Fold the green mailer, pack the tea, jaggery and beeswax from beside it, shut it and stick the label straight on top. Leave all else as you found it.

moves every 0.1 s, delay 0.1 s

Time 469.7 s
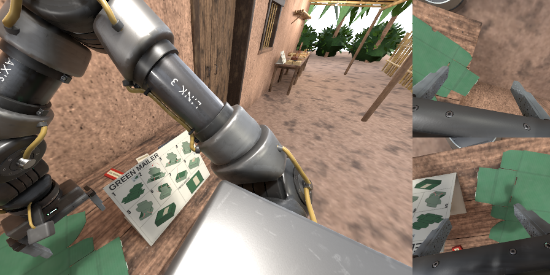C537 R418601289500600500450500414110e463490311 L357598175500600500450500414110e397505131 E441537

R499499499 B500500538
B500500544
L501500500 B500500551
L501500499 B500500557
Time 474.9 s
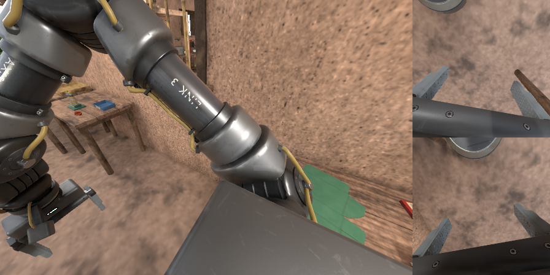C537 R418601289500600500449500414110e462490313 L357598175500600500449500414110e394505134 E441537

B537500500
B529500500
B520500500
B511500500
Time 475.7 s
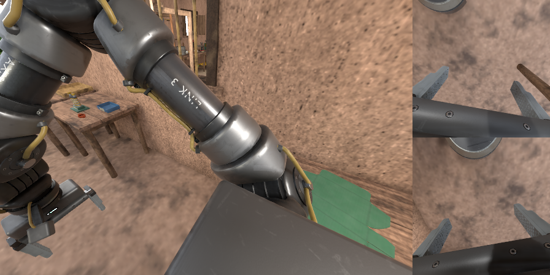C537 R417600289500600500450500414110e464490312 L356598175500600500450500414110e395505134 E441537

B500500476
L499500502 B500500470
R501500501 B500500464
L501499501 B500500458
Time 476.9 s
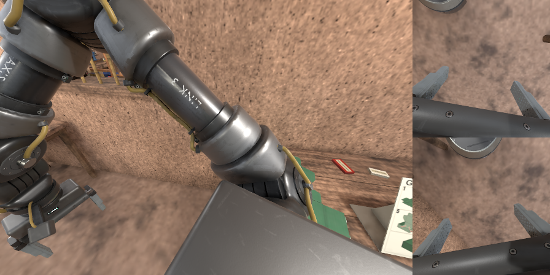C537 R418600289500600500450500414110e466490313 L356598176500600500450500414110e394505136 E441537

L500500501 B500500420
B500500417
B500500416
L501499500 B500500412
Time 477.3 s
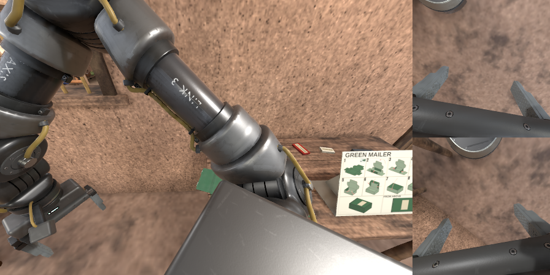C537 R418601289500600500450500414110e467490314 L356598176500600500450500414110e393505137 E441537

B500500412
B500500410
B500500410
B500500410
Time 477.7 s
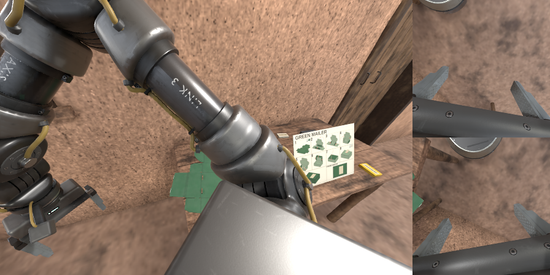C537 R418601289500600500450500414110e467490314 L356598176500600500450500414110e393505137 E441537

B500500410
B500500410
B500500410
B500500411
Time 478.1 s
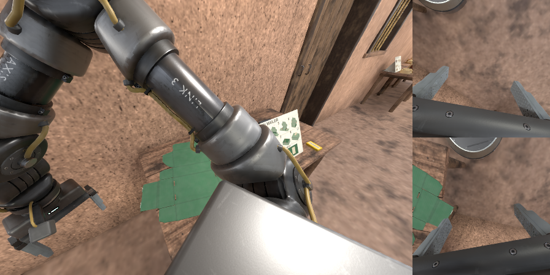C537 R418601289500600500450500414110e464490312 L356598176500600500450500414110e396505133 E441537

B500500414
B500500415
B500500418
B500500420
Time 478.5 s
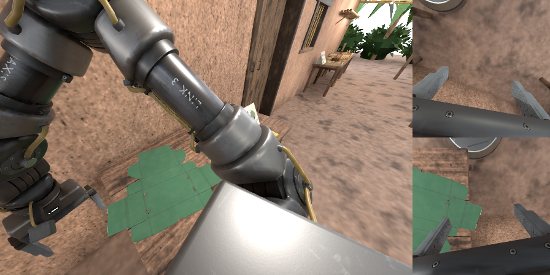C537 R418600289500600500450500414110e467490313 L356598176500600500450500414110e393505137 E441537

B500500425
B500500428
B500500431
B500500434
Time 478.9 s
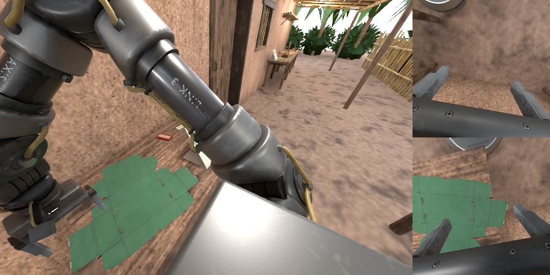C537 R418601289500600500450500414110e464490312 L356598176500600500450500414110e396505133 E441537

B500500440
B500500445
B500500450
L500500499 B500500455
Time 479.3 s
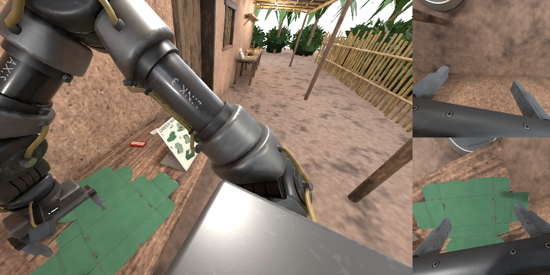C537 R418600289500600500450500414110e464490312 L356598176500600500450500414110e396505133 E441537

B500500460
R500500499 L501500499 B500500466
B500500472
B500500477
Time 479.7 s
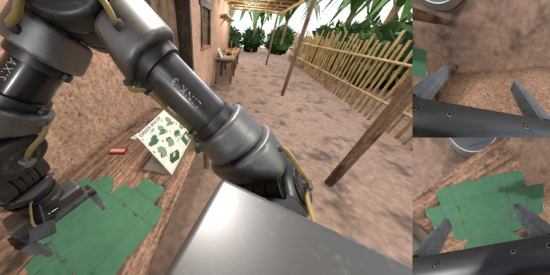C537 R418601289500600500450500414110e465490312 L357598175500600500450500414110e395505134 E441537

L500500499 B500500483
R499499499 L500500498 B500500489
hold
hold
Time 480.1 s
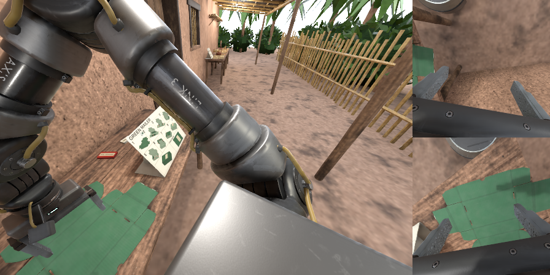C537 R417600289500600500450500414110e464490312 L357598175500600500450500414110e396505133 E441537

hold
E505501
E524506
E555514
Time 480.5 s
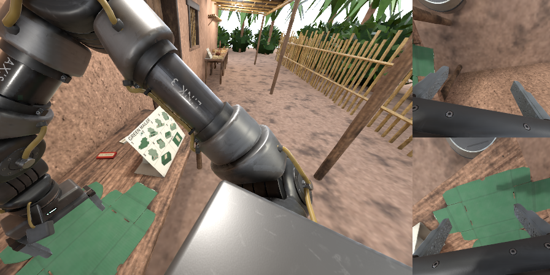C537 R418600290500600500449500414110e464490312 L356598176500600500449500414110e395505134 E441537

E589524
E620532
E641538
E652540
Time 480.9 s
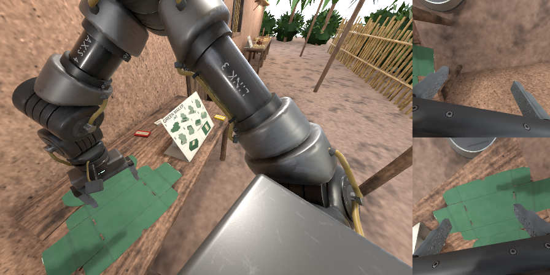C541 R438599311500600500426500432110e489488320 L347597221500600500426500432110e372503168 E458542

R501500500 E651540
E637536
E611529
E575520
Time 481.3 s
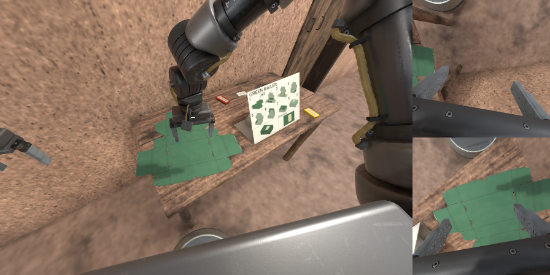C552 R503596335500600500400500494110e548485310 L374594323500600500400500494110e361500266 E497552

L501500500
hold
hold
hold
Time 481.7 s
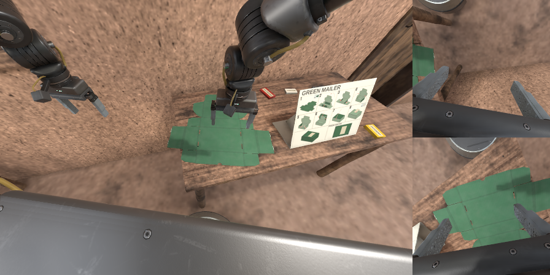C555 R523595334500600500401500514110e562484300 L394593347500600500401500514110e370499294 E508555

hold
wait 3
L498499500500501500500
L496499500501502499500
L493500499501504499500
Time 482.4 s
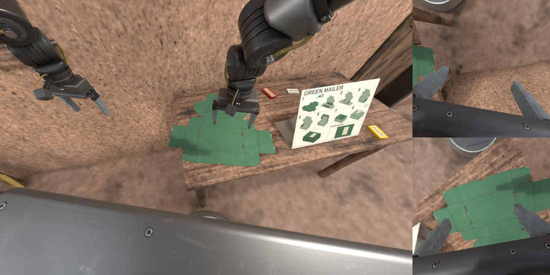C555 R523595334500600500401500514110e562484300 L394593347500600500401500515110e370500294 E508555

L490501497502505498500
L487501497502507497500
L486501496503508497500
L484502495503510497500e486506483
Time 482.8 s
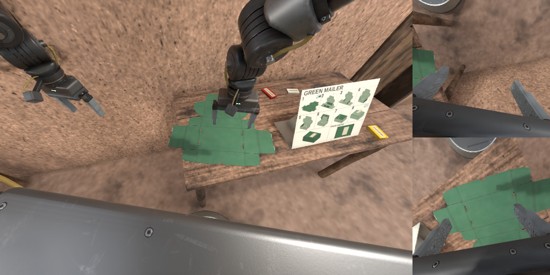C555 R523595334500600500401500514110e562484300 L389593346504600503403503524110e365502289 E508555

L483504494504512496500e485508481
L483506494505514495500
L483509493506516495500
L484512493506518495500
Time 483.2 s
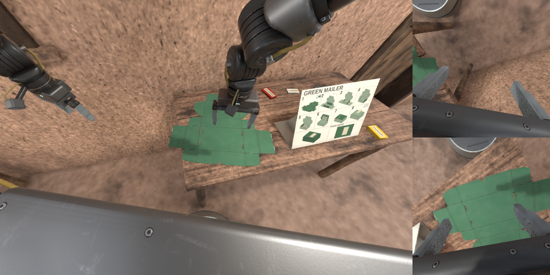C555 R523595334500600500401500514110e562484300 L382595343512599508410507542110e358507280 E508555

L486515493507519495500
L490518494508521494500
L494521494510523494500
L499524496511525494500
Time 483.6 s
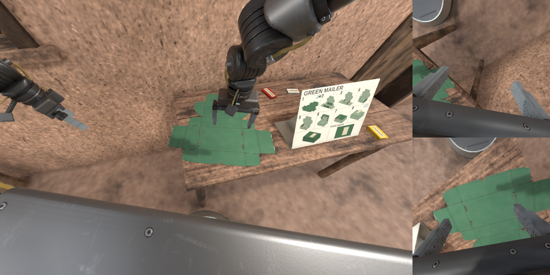C555 R523595334500600500401500514110e562484300 L378601341521597513424508564110e352516274 E508555

L505526498512527494500
L511528500514529494500e489539490
L518530502515531494500e490548494
L525533505517533494500e494553500
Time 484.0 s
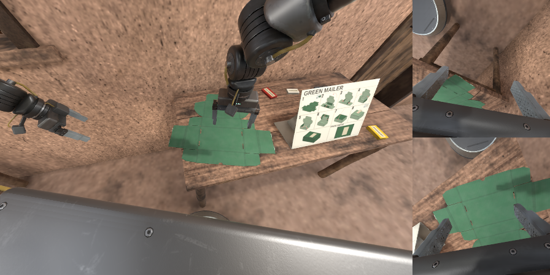C555 R523595334500600500401500514110e562484300 L382614341538590519459498591110e345536267 E508555

L533535507518533494500e497552506
L542536510519535494500e501553513
L551532514521536494500e507551519
L558529516523538495500e512548528
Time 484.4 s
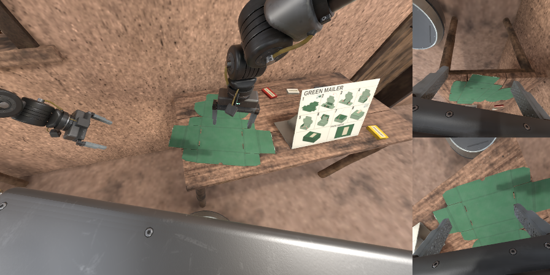C555 R523595334500600500401500514110e562484300 L398627345555581519504474597110e346557272 E508555

L565525517525540496500e516541533
L569519518527541497500e521535541
L570513517528541498500e524527543
L572508516529541499500e528520546
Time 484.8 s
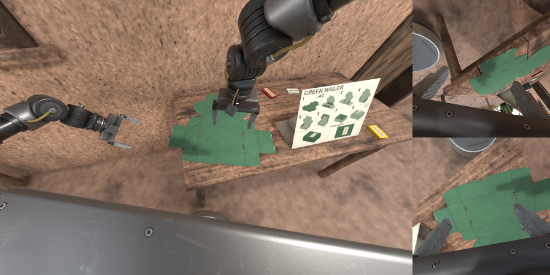C555 R523595334500600500401500514110e562484299 L421635351567573513545446572110e351569283 E508555

L570504514529541500500e531513548
L568500513530541500500e534506549
L563497512530541501500e535498547
L557494510530539502500e535490545
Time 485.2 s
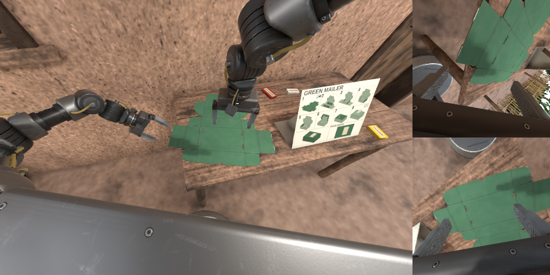C555 R523595334500600500401500514110e562484299 L452637357572570500570428502110e367574307 E508555

L551493508530538503500e536486543
L546492507529538504500e536480539
L540491508528536505500e536475536
L533491508526534505500e534473531
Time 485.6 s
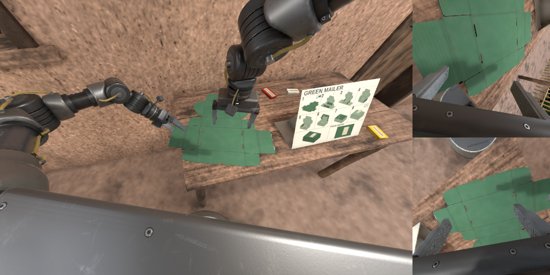C555 R523595334500600500401500514110e562484300 L471634361566575493557444440110e381567323 E508555

L527491508524532505500e532472526
L522492508523530506500e530472522
L517491509521528506500e529471520
L513491509519525506500e525473516
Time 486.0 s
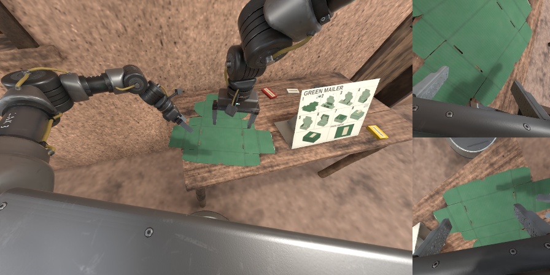C555 R523595334500600500401500514110e562484300 L479631363557582492532469410110e391559331 E508555

L510491509516522506500e523473513
L507493508514518506500
L505493508511515505500
L503495506509512504500
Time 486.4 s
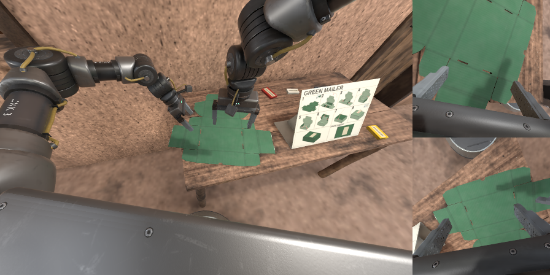C555 R523595334500600500401500514110e562484300 L483628367548587495505491401110e400548336 E508555

L501496505507510504500e510485504
L501497503505507503500
hold
hold
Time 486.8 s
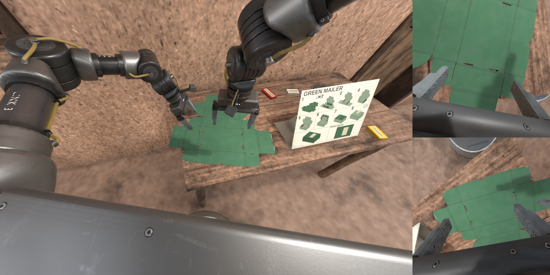C555 R523595334500600500401500514110e562485300 L484627369544590497492500400110e405543338 E508555

hold
R498507496500514500476 L516510507500500499493
R497515491500527500460e510516513 L533520513500500498486
R497520489500534500460e511521516 L545527516500500497500
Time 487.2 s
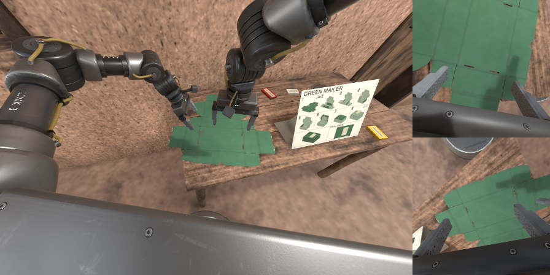C555 R523598332500600500405500531110e564487303 L490630372545589496492500400101e412546340 E508555

R498520489500534500460e507518514 L546527518
R496518488500534500460e501514511 L544526517500500497500
R494518486500534500460e499514511 L542525516
R494519487500536500460e499516511 L542526516500499497500
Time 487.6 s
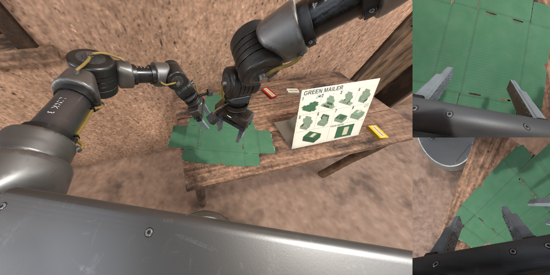C555 R521605327500600500430500571063e564493307 L507641378548588496492500400096e429555343 E508555

R495521487500537500500e498517512 L541524515500499497500
R496523487500539500500e497518512 L528517510
R496522486500539500500e496518511 L512506505
R495522485500540500500e496519511
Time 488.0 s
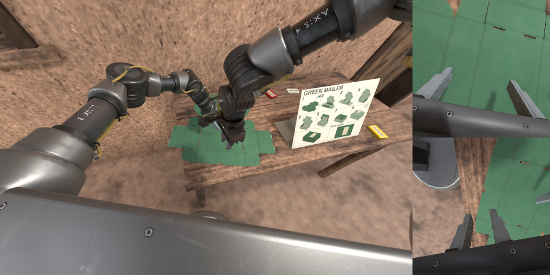C555 R519614322500600500475500597030e563501312 L518648382550587496493499400096e443562342 E508555

R494521485500540500500e495520511 L498498500501500500500
R494522486500540500500e493521511
R495522487500540500500e493521510
R496522487500540500500e492522509
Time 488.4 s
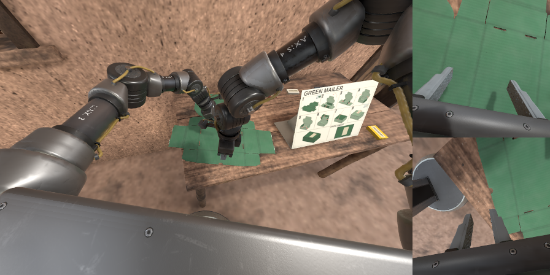C555 R517623316500600500530500595030e561509316 L519647382550587496493500400096e443562342 E508555

R495522486500540500500e493523509
R494522485500540500500e491523508
R495522485500540500500e489523507
R496522486500540500500e495529509
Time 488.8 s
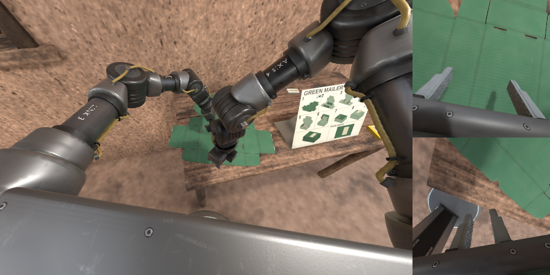C555 R515632311500600500576500565030e557518320 L519647382550587496493500400096e443561342 E508555

R496522486500540500500e498536510
R495523486500540500500e497535509
R495522487501540500500e493532506
R495522487501539500500e497537506
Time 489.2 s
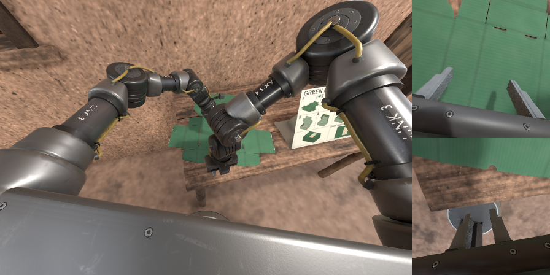C555 R513641305500600500599500515030e556531323 L519647382550587496493500400096e443562342 E508555

R495520487500537500500e499537505
R497513491500525500500
hold
hold
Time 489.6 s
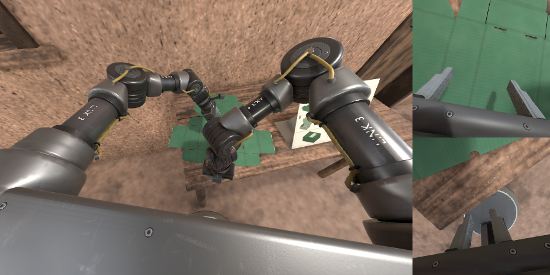C555 R511647302500600500598500480030e555541324 L519647382550587496493500400096e443562342 E508555

hold
L500518500
L501535501
L500539500
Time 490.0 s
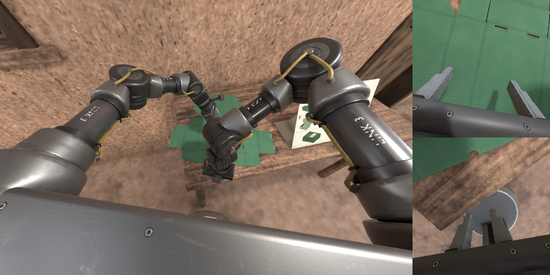C555 R512647302500600500598500480030e555541325 L519654383550587496493500400096e446566342 E508555

L501526501
L499513500
hold
hold
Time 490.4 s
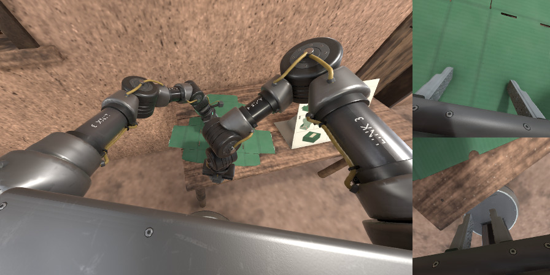C555 R512647302500600500598500480030e556541325 L519660383550586496493500400096e449571341 E508555

hold
L500505495
L500505489500501500500
L499505479500502500500
